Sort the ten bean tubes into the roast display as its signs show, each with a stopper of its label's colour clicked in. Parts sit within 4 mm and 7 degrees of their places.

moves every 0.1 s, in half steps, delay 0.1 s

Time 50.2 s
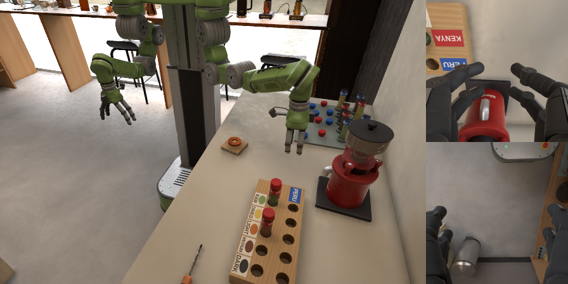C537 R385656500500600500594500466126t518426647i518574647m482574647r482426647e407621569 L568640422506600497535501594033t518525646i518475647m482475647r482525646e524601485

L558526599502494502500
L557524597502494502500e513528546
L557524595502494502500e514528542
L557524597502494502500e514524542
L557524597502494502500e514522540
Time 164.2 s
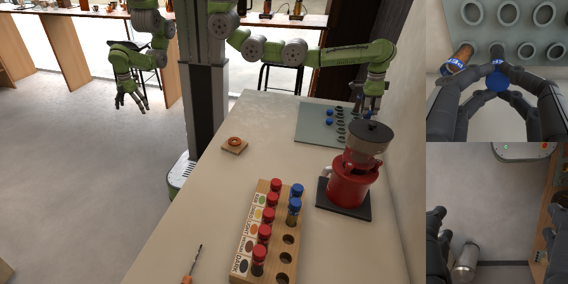C537 R397653520500600500594500466126t518426647i518574647m482574647r482426647e420618587 L660646483513599496532500595004t520509645i518489645m482495645r482507644e583592516

L494552503
L498526502
L500500500
L502482500
L500468500
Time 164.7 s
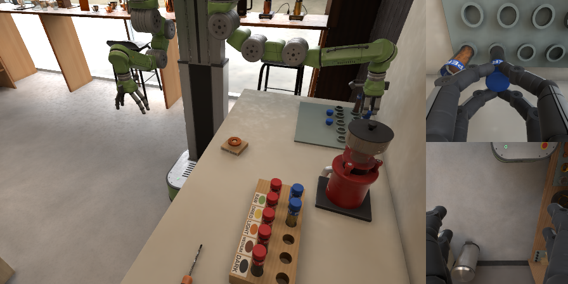C537 R398653519500600500594500466126t518426647i518574647m482574647r482426647e420618587 L660646483511599497532500595004t521509645i518489645m482495645r482508645e583591516

L496458503
L493464503
L495482505
L498494502
hold
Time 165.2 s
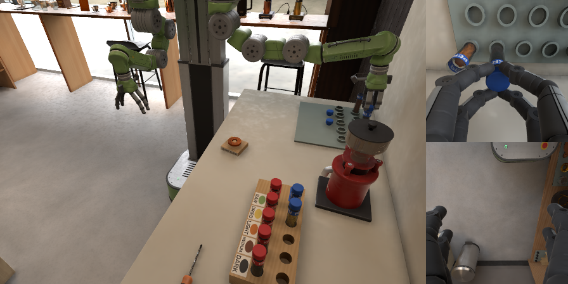C537 R397653519500600500594500466126t518426647i518574647m482574647r482426647e420618587 L660639483511599497532500595004t521509645i518489645m482495645r482508645e583588516

hold
hold
hold
L496494503
L494494503
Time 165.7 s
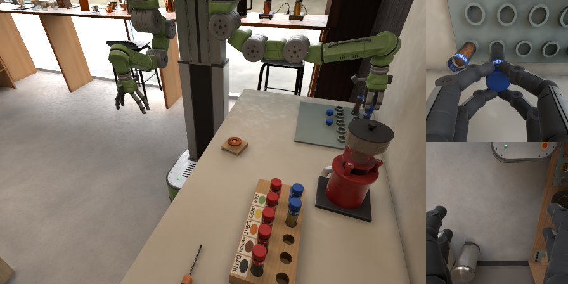C537 R398653519500600500594500466126t518426647i518574647m482574647r482426647e420618587 L660640483511599497532500595004t521509645i518489645m482495645r482508645e583587516

hold
hold
L498496500
hold
L489496498
L470494492500498502500
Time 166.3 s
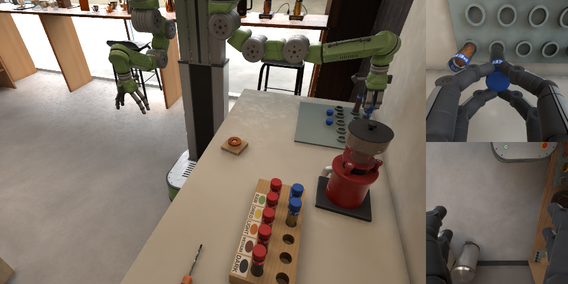C537 R398653519500600500594500466126t518426647i518574647m482574647r482426647e420618587 L660639483511599497532500595004t521509645i518489645m482495645r482508645e583587516

L448492482501500504500
L429490471e457532488
L415488459e446536486
L407488453e446532482
L406488447e447520480
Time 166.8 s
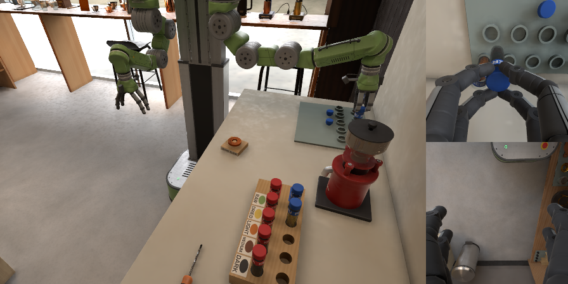C537 R398653519500600500594500466126t518426647i518574647m482574647r482426647e420618587 L646637476510599497532500595004t521509645i518489645m482495645r482508645e574594513

L405488441
L404486437
L404486435
L406484433
L408482432
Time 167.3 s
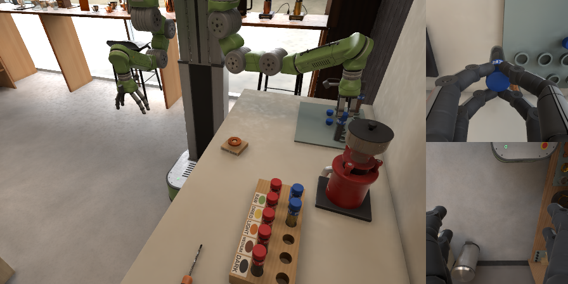C537 R398653519500600500594500466126t518426647i518574647m482574647r482426647e420618587 L621634460510599497532500595004t521509645i518489645m482495645r482508645e559598508

L410480434
L412478433
L412476431
L413472431
L417466430
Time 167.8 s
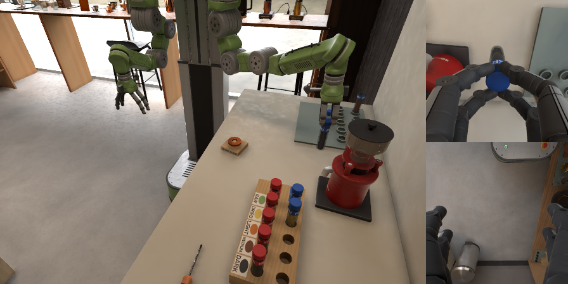C537 R398653519500600500594500466126t518426647i518574647m482574647r482426647e420618587 L598629441510600497532500595004t521509645i518489645m482495645r482508645e547593501

L424462433
L431458436
L439452438e482460457
Re500502500 L452446442e487458454
L467444445e493458454
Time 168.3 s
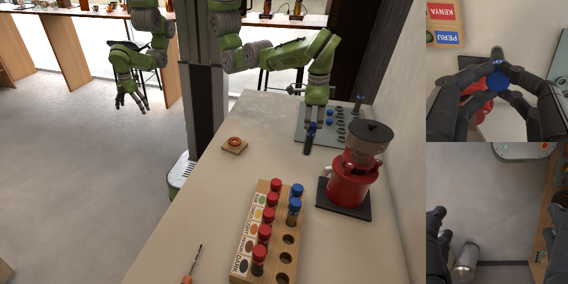C537 R397653519500600500594500466126t518426647i518574647m482574647r482426647e420618587 L578620423509600498532499595004t521509645i518489645m482495645r482508645e540583490

L479446453
L492450461
L499460472
L502478487
hold
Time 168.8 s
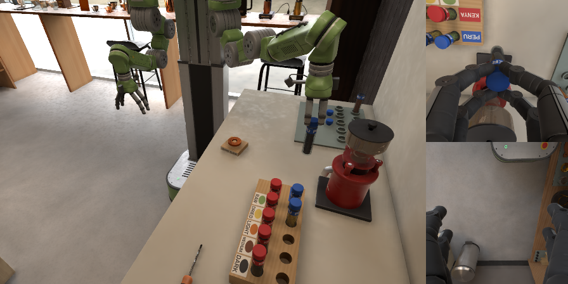C537 R398653519500600500594500466126t518426647i518574647m482574647r482426647e420618588 L574607410509600498532499595004t521509645i518489645m482495645r482508645e539570479

hold
hold
hold
hold
L501498504
hold
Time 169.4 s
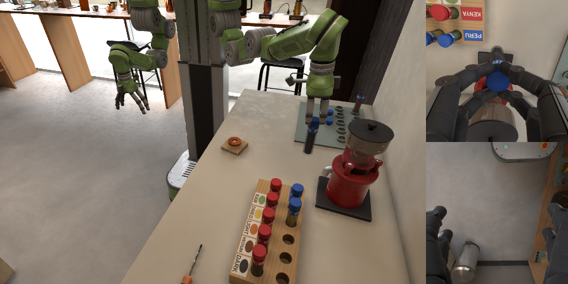C537 R398653519500600500594500466126t518426647i518574647m482574647r482426647e420618588 L574607410509600497532500595004t521509645i518489645m482495645r482508645e540570479

hold
L498498502
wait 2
B502500500
B506500500
B512499500
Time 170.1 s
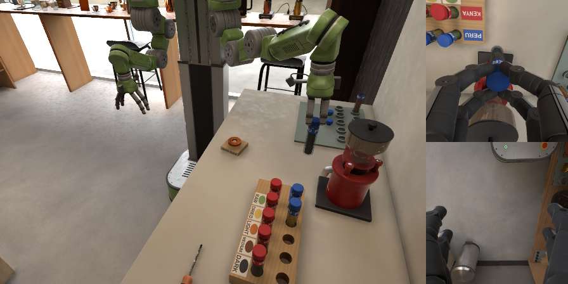C537 R397653519500600500594500466126t518426647i518574647m482574647r482426647e420618587 L574607410509600497532500595004t521509645i518489645m482495645r482508645e540570479

B520498500
B529497500
B536497500
B542496500
B547496500
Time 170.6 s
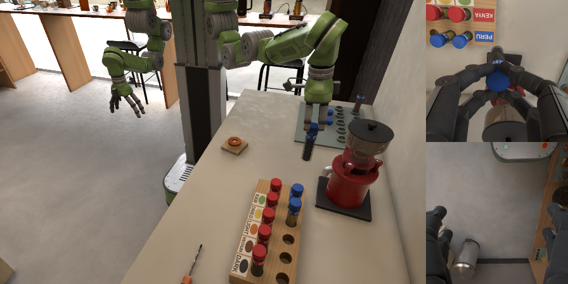C537 R393653508500600500594500466126t518426647i518574647m482574647r482426647e415618576 L569607399509600497532500595004t521509645i518489645m482495645r482508645e535570468

B552496500
B555496500
B557495500
B559495500
B559495500
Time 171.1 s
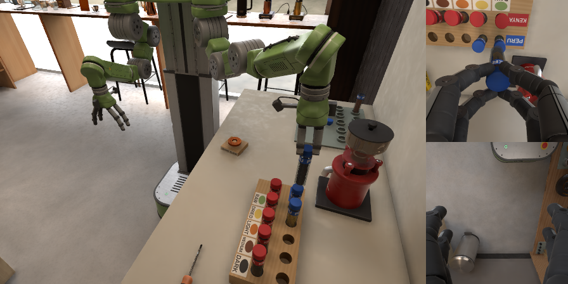C537 R381653483500600500594500466126t518426647i518574647m482574647r482426647e403618551 L558607374509600497532500595004t521509645i518489645m482495645r482508645e523570443

B558495500
B556495500
B554495500
B550496500
B544496500
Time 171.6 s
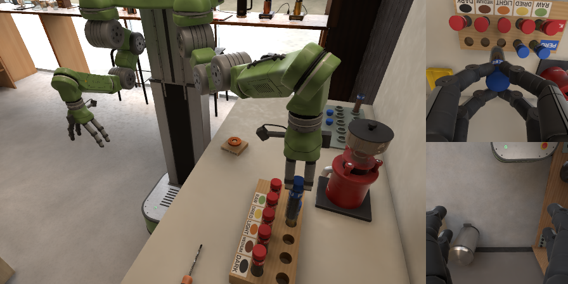C537 R368653455500600500594500466126t518426647i518574647m482574647r482426647e391618523 L545607346509600497532500595004t521509645i518489645m482495645r482508645e510570415

B538497500
B532497500
B525498500
B517498500
B509499500
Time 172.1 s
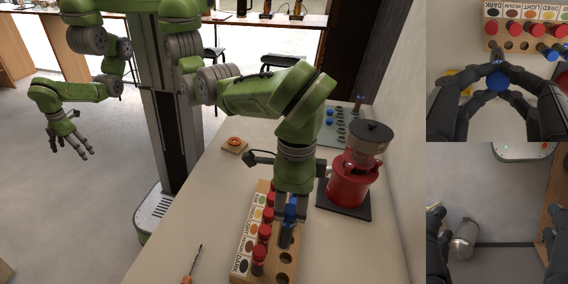C537 R360653437500600500594500466126t518426647i518574647m482574647r482426647e383618506 L537607328509600497532500595004t521509645i518489645m482495645r482508645e502570397

hold
hold
hold
hold
hold
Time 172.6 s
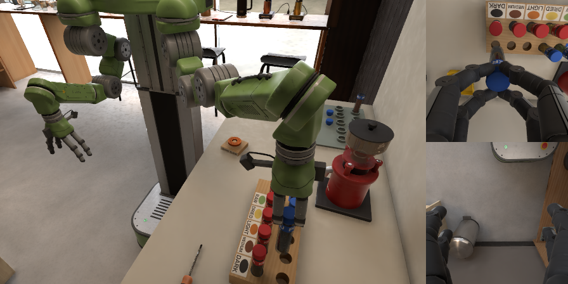C537 R359653436500600500594500466126t518426647i518574647m482574647r482426647e381618504 L536607327509600497532500595004t521509645i518489645m482495645r482508645e501570395

hold
hold
hold
hold
hold
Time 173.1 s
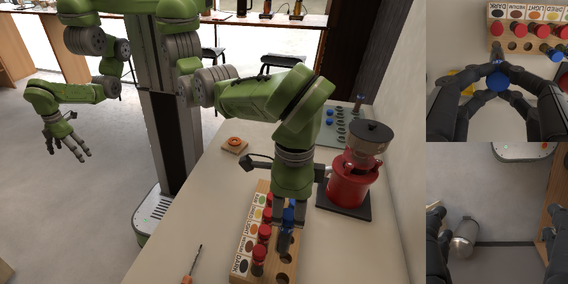C537 R359653435500600500594500466126t518426647i518574647m482574647r482426647e381618504 L536607326509600497532500595004t521509645i518489645m482495645r482508645e501570395

hold
L498500502
L506518501
L512542498
L512562498500502500500
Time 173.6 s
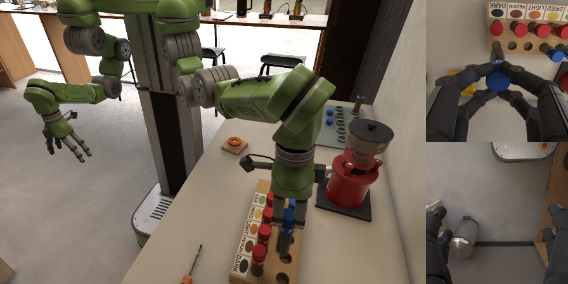C537 R359653435500600500594500466126t518426647i518574647m482574647r482426647e381618504 L536607326509600497532500595004t521509645i518489645m482495645r482508645e502571395

L508572498500504500500
L502576500500508498500
L498572500500508498500
L496560501498508500500
L496544503498506500500
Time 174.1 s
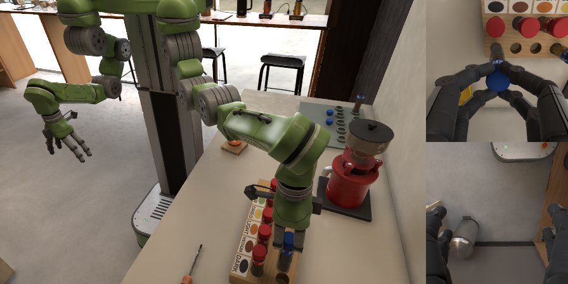C537 R359653435500600500594500466126t518426647i518574647m482574647r482426647e381618504 L538628325509600497536499593004t521509645i518489645m482495645r482508645e502584395

L498524502
L498506502
hold
hold
hold
hold
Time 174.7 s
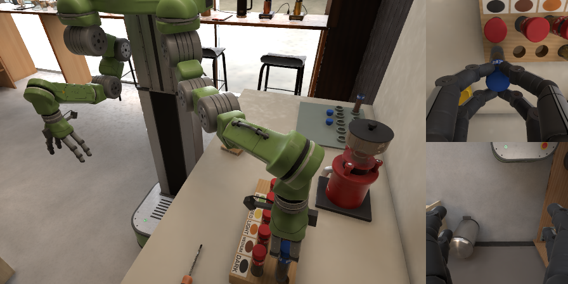C537 R359653435500600500594500466126t518426647i518574647m482574647r482426647e381618504 L538634325509600496539500592004t521509645i518489645m482495645r482508645e502589396

L499496504
hold
L499496504
hold
L499496504
hold
L502498502
L507502497
L507506497
L504508499
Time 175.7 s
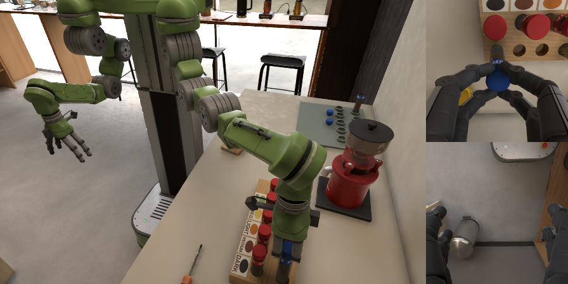C537 R359653435500600500594500466126t518426647i518574647m482574647r482426647e381618504 L539635324509600496539500592004t521509645i518489645m482495645r482508645e502589395

L500512502
L499516504
L499524504
L500526502
L500530502
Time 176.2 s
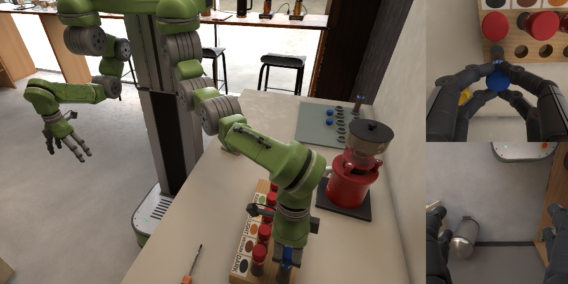C537 R359653435500600500594500466126t518426647i518574647m482574647r482426647e381618504 L540640324509600496539500592004t521509645i518489645m482495645r482508645e503591395

L500526502
L498518502e500518502
L498506502
hold
hold
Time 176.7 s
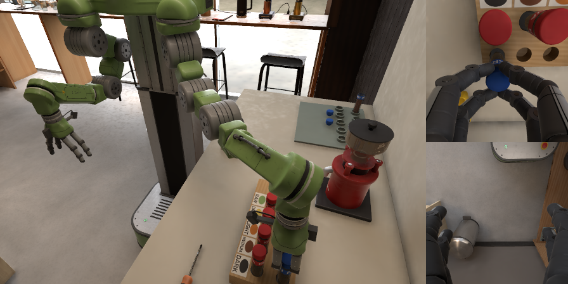C537 R359653435500600500594500466126t518426647i518574647m482574647r482426647e381618504 L540645324509600496539500592004t521509645i518489645m482495645r482508645e503595396

hold
L498500502t499491496i500514494m500510494r500489495
Lt499501499i500503498m500499499r500500499
Lt498511501i500491501m500485501r500512501
Lt497515501i500487501m500481502r500516502
Lt497515501i500485501m500479502r500518502
Lt499507500i500489501m500482502r500510501
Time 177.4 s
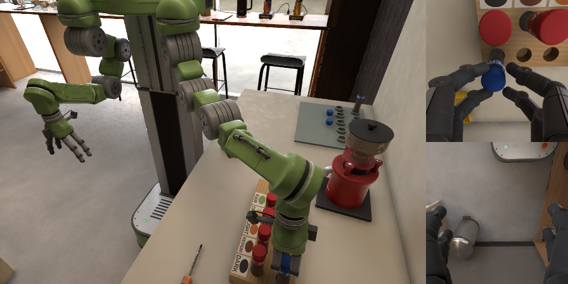C537 R359653435500600500594500466126t518426647i518574647m482574647r482426647e381618504 L540645324509600496539500592025t519521646i518480646m482485645r482519646e503595395

Lt500501500i500494500m500489501r500503500
Li500500501m500499500
L499486504i500503500m500503500r500499500
L499468504497500496500m500504500
L503454516
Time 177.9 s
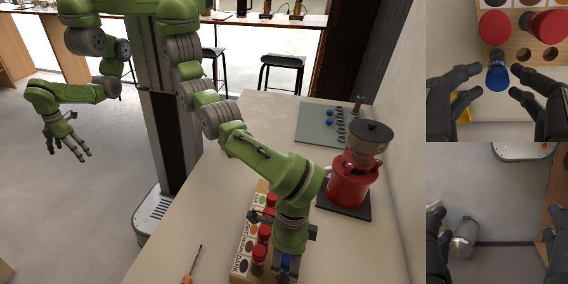C537 R359653435500600500594500466126t518426647i518574647m482574647r482426647e381618504 L540644324509600496539500592034t518525646i518474647m482473646r482525646e503595396

L509450535
L516452552
L521456559
L521464557
L517474548
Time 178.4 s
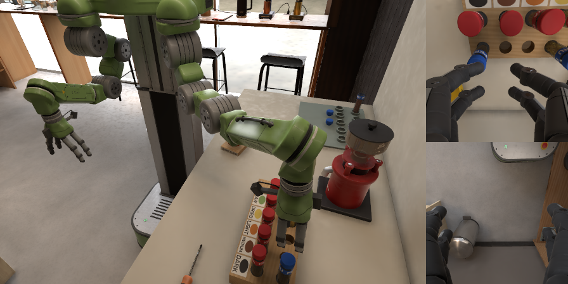C537 R359653435500600500594500466126t518426647i518574647m482574647r482426647e381618504 L544632334511599495539501592033t518525646i518475646m482475646r482525646e503594402

L510484533
L505492515
hold
L498498502
hold
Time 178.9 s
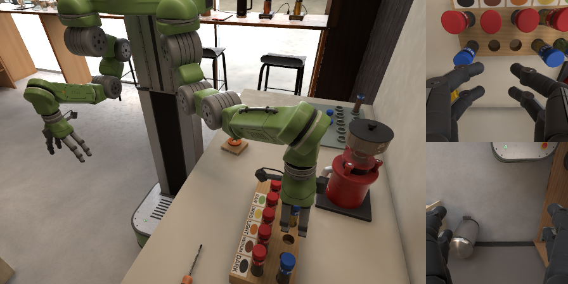C537 R359653435500600500594500466126t518426647i518574647m482574647r482426647e381618503 L546630339510599495539500592033t518525646i518475646m482475646r482525646e504594406

B497500500
B489501500
B477502500
B465503501
B454504501
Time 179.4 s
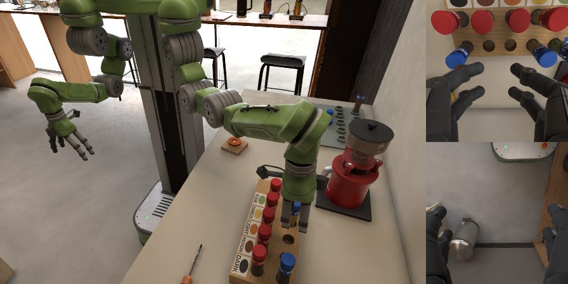C537 R361654440500600501594500466126t518426647i518574647m482574647r482426647e383618508 L548630344511599496539500592033t518525646i518475646m482475646r482525646e506593410

B445505501
B439506500
B435506501
B434506501
B435506501
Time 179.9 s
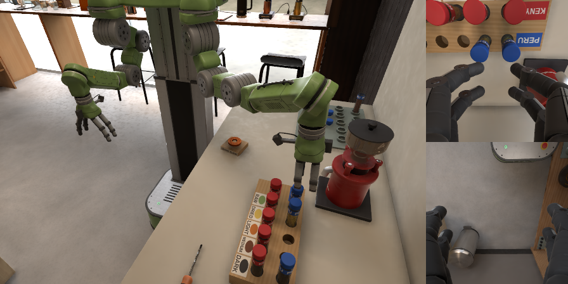C537 R375653469500600500594500466126t518426647i518574647m482574647r482426647e396618534 L562629374510599495538500592033t518525646i518475646m482475646r482525646e519593437

B438505501
B443505501
B451504501
B460504500
B471503500
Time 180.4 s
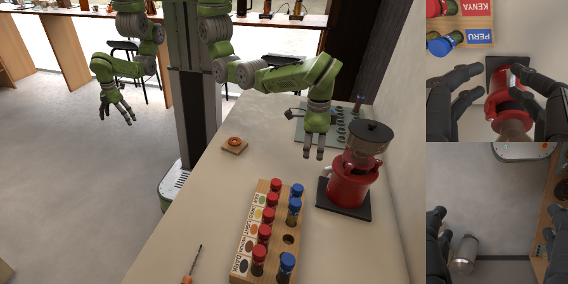C537 R388653497500600500594500467126t518426647i518574647m482574647r482426647e409618563 L576629403510599495538501592033t518525646i518475646m482475646r482525646e532593466

B484502500
hold
hold
hold
hold
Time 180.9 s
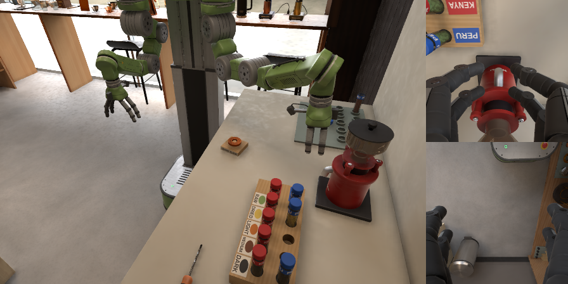C537 R390653501500600500594500467126t518426647i518574647m482574647r482426647e412618570 L578630407510599495538500592033t518525646i518475646m482475646r482525646e536593473

hold
hold
hold
hold
hold
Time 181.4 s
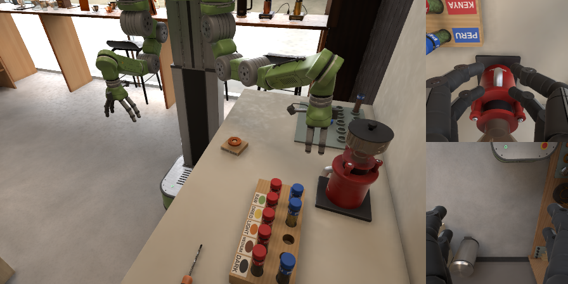C537 R390653502500600500594500467126t518426647i518574647m482574647r482426647e412618570 L578629407510599495538500592033t518525646i518475646m482475646r482525646e536593473

L508502521
L523508545
L533512565
L539514576
L545520585
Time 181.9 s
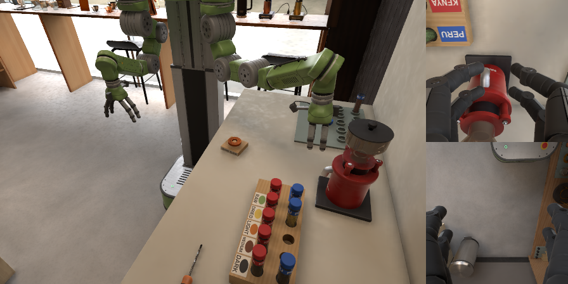C537 R390653501500600500594500467126t518426647i518574647m482574647r482426647e412618570 L583632417511599495538500592033t518525646i518475646m482475646r482524646e537597478

L548524589502498500500
L551526594
L551528596
L551530598500498500500
L553532598
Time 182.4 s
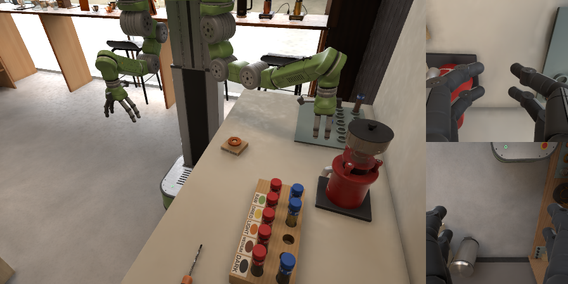C537 R390653501500600500594500467126t518426647i518574647m482574647r482426647e412618570 L596639440511599495537500593033t518525646i518475646m482475646r482524646e539605493

L553532596502498500500
L551532596502496500500
L551532594
L553534594
L553534594500498500500
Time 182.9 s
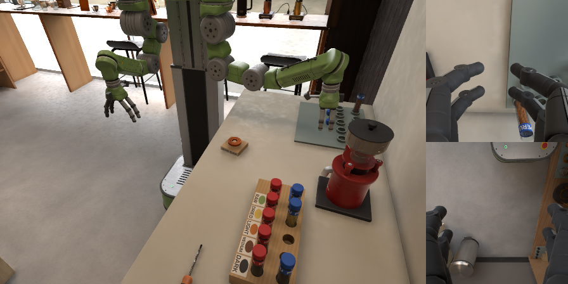C537 R390653502500600500594500467126t518426647i518574647m482574647r482426647e412618570 L611648466510599496535500594033t518525646i518475646m482475646r482524646e542613505

L551532594500496500500
L550530592
L548532589502498498500
L545532585502498498500
L544528581
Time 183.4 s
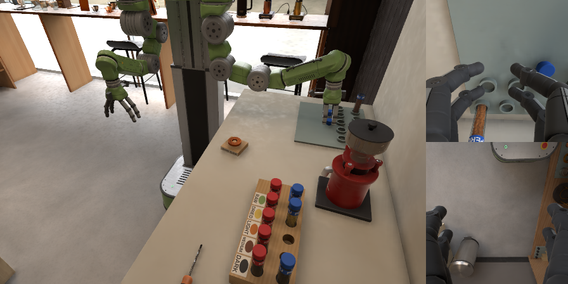C537 R390653502500600500594500467126t518426647i518574647m482574647r482426647e412618570 L624657490510599496533500594033t518525646i518475646m482475646r482525646e547618515

L541526574
L535524567500498498500
L529520556
L522514543
L513506524
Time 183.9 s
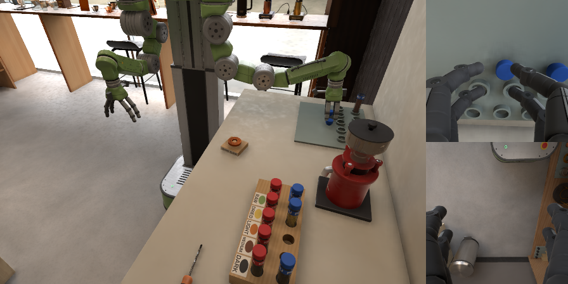C537 R390653502500600500594500467126t518426647i518574647m482574647r482426647e412618570 L634664507511599496532501595033t518525646i518475646m482475646r482525646e553620522

hold
hold
hold
hold
hold
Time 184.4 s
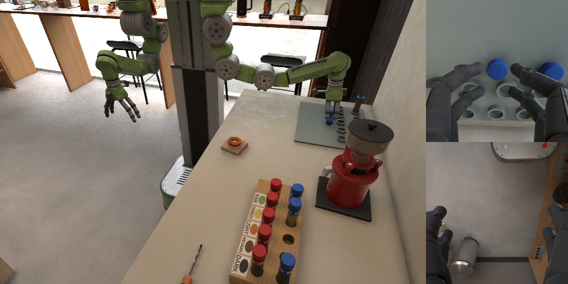C537 R390653502500600500594500467126t518426647i518574647m482574647r482426647e412618570 L635665509511599496532500595033t518525646i518475646m482475646r482525646e554620523

L498498498
hold
L498498498
hold
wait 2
L500516502t500496500i500505500m500505500r500496500
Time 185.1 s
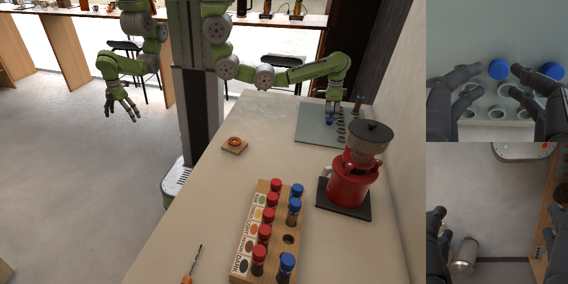C537 R390653502500600500594500467126t518426647i518574647m482574647r482426647e412618570 L635665509511599496532500595033t518525646i518475646m482475646r482525646e554620523

L501534504
L499534504t500496500i500505500r500495500
L498520502502500500500t500496500i500505500m500505500r500495500
L498510500t500496500i500505500r500496500
L498502500500500500500t500496500i500505500m500505500r500495500
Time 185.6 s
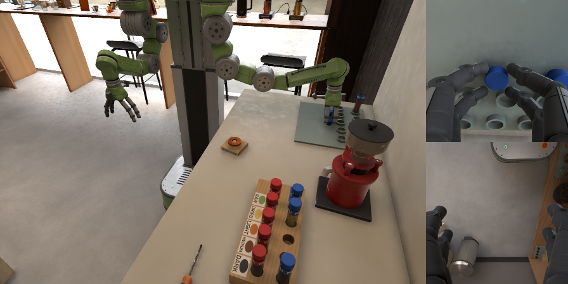C537 R390653502500600500594500467126t518426647i518574647m482574647r482426647e412618570 L636671509511599497532500595021t518519646i518482647m482481646r482519646e554622523

Lt500496500i500505500m500505500r500495500
Lt500496500i500505500m500505500
Lt500496500i500505500m500505500r500495500
Lt500501500i500501500m500505500r500495500
L498496500t500498499i500504498m500503499r500497499
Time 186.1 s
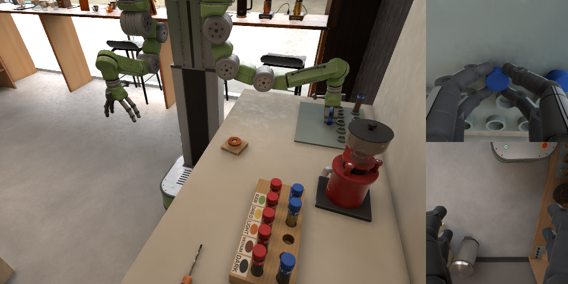C537 R390653502500600500594500467126t518426647i518574647m482574647r482426647e412618570 L636672509511599497532500595011t518514647i518487647m482487647r482513647e554622523

L498478498t500494497i500510495m500508496r500492496e502498500
L499458496t500490496i500514494m500512494r500488494e509490496
L508438480i500512495
L517428460m500510496
L525422440
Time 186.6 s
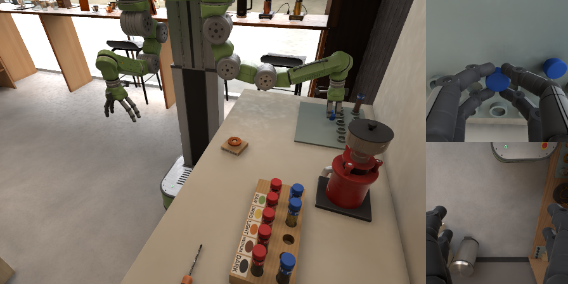C537 R390653502500600500594500467126t518426647i518574647m482574647r482426647e412618570 L637662506511599497532500595006t519512645i518490646m482490645r482511645e555620522

L529420429
L532424423
L533430418
L535440416
L535452418t500492497i500513495m500510496r500488495
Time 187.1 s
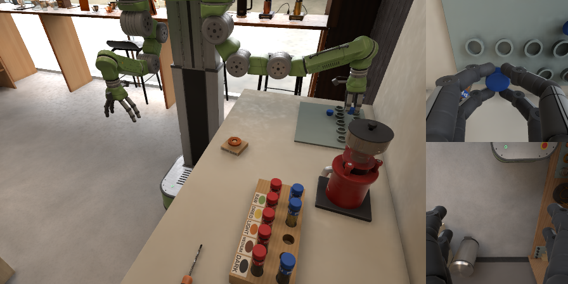C537 R390653502500600500594500467126t518426647i518574647m482574647r482426647e412618570 L645643486510599497532500595006t519512645i518490646m482490645r482511645e567603512

L532470423t500491496i500514494m500512495r500486494
L529486429t500490496i500516493m500514494r500485493
L524504443m500514493
L518514458t499491496i500516492m500514493r500485493
L510514478i500516493
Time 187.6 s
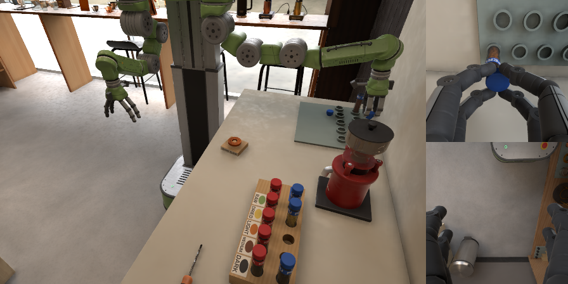C537 R390653502500600500594500467126t518426647i518574647m482574647r482426647e412618570 L653639468510599497532500595002t519509645i518491645m482492645r482510645e576586500

hold
Lt499493497i500513494m500511495r500488495
Lt499495498i500511495m500509496r500490496
hold
hold
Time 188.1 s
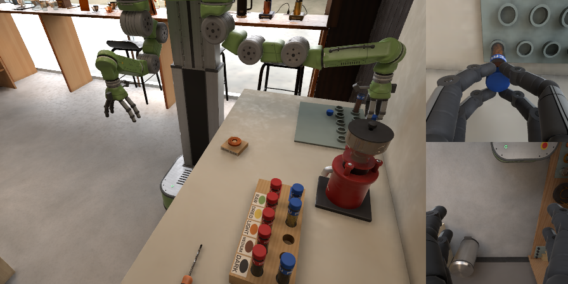C537 R390653502500600500594500467126t518426647i518574647m482574647r482426647e412618570 L655640466511599497532500595003t519510645i518491646m482492645r482510645e577585498

L497500505
hold
hold
hold
L496504503
L496512503
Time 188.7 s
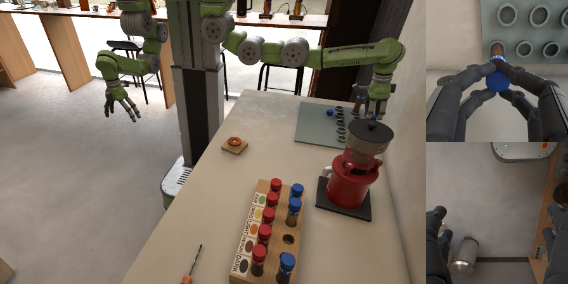C537 R390653502500600500594500467126t518426647i518574647m482574647r482426647e412618570 L654640466511599497532500595003t519510645i518490646m482492645r482511645e577585499

L496516503
L496518501
L496526501
L496534503
L496540503
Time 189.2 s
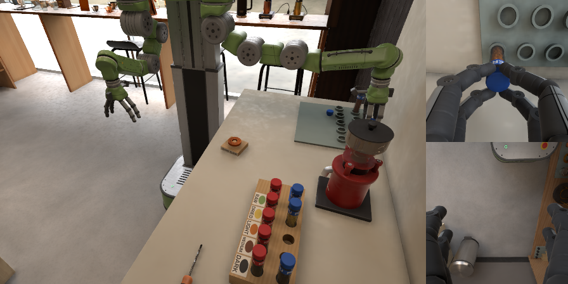C537 R390653502500600500594500467126t518426647i518574647m482574647r482426647e412618570 L654646466511599497532500595003t519510645i518490646m482492645r482511645e576588499

L495556505t499493497i500513494m500511495r500488495
L494556503t499493497i500515494m500513494r500486494
L494550503t499492497i500516494m500514494r500484494
L498526502
L500500502
